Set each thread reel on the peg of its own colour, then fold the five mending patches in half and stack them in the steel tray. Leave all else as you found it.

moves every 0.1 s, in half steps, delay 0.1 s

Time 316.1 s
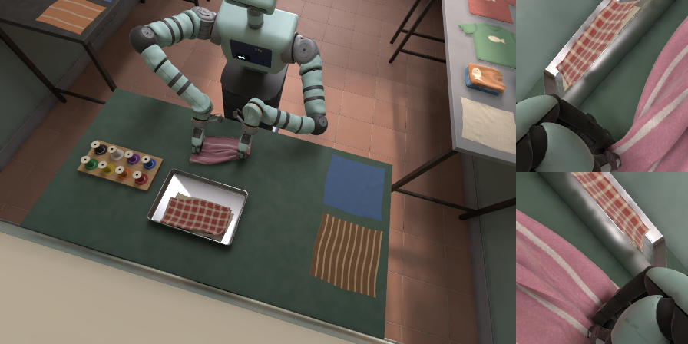C565 R456739387499600496471496404000t512539600i514548603m503549603e412656448 L502732379500600498528502596000t515464602i519453605m507456603e580711408

Rt501504499i501494498m501499500
Rt500502500i500496499
Rt501504499i500494499m500499500
Rt502513494i499489496m500496499
Rt503522487i499482492m500492497
Rt504527483i499479489m500490495
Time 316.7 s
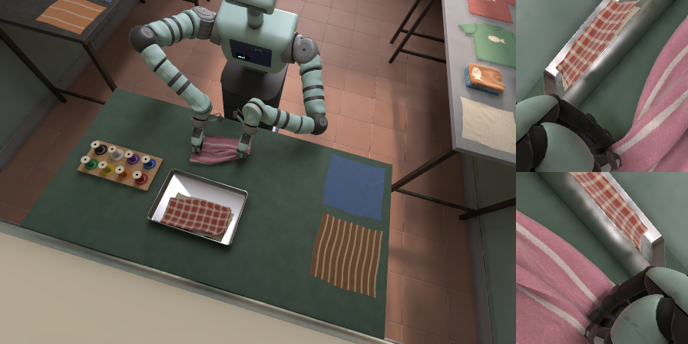C565 R456739387499600496471496404000t513538601i517548604m504549604e412655448 L502732379500600498528502596000t515464602i519453605m507456603e580711408

Rt505527482i499478489
R501502504t505526483m501490496
Rm501490496
Rt506525483i499478488
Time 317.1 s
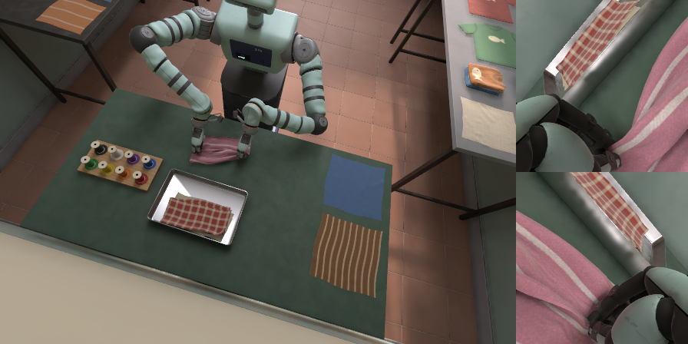C565 R456739387499600496471496404000t512542600i518547604m503547603e412655448 L502732379500600498528502596000t515464602i519453605m507456603e580711408

R498504502i498478488m501488494
hold
Rt506523484
hold
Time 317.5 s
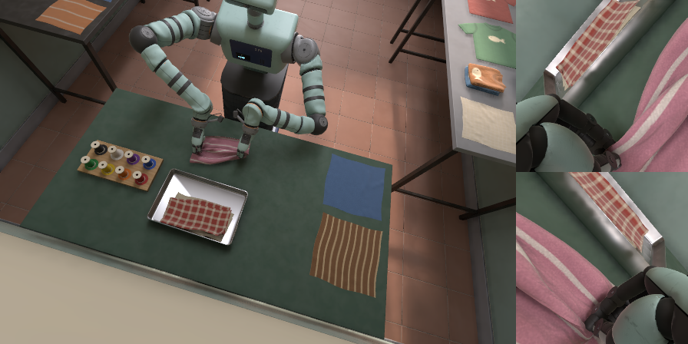C565 R456739387499600496471496404000t512545599i518542603m504549605e412655448 L502732379500600498528502596000t515464602i519453605m507456603e580711408

Rt506523484m500487493
hold
R499498504 L498496500
R499490504t506523484i498483490 L498492500500500502500
R498484502 L500490500
R501478504 L500488500
